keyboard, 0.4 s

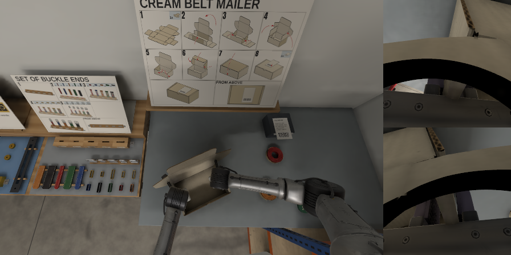R 144 856 73, 20 97 9, 89 -22 40, 23. L -60 856 -18, -4 100 -2, 91 5 41, 11. Base. Head -8 69. Camera 887, 0 93 36, 100 0 0

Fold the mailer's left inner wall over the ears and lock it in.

L> a2 r14 s1 k2 j5 z12
